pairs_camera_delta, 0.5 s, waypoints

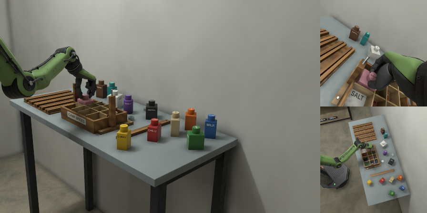R -341 -52 1561, -6 95 32, 71 -19 68, 23, tips 15 26 124, 24 64 125, 6 65 125, -10 43 56. Base. Camera 557, 4 -95 -32

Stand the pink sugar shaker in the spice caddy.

position x=+0 y=-1 z=-1 rotation rx=-0.1 ry=+0.0 rz=+0.0 grip=+5 thumb thumb_x=+0 thumb_y=-2 thumb_z=+0 index index_x=+0 index_y=+3 index_z=+0 middle middle_x=+0 middle_y=+3 middle_z=+0 ring ring_x=+0 ring_y=+0 ring_z=+0 | base forward=+0 left=+0 turn_left=+0.0
